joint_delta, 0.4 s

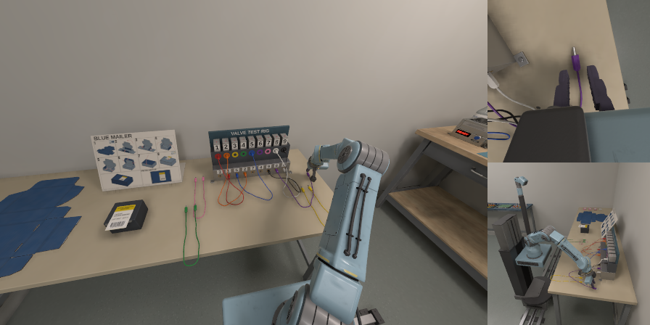R joints 41 54 20 76 -24 32 -17, 680 -331 54, 43 -9 -90, -20 -98 0, 26. Torso joints 470. Base. Camera 25 170 671, 78 -14 -61, -17 -99 0

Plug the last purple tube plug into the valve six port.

R491519491491501486511500 B500500500
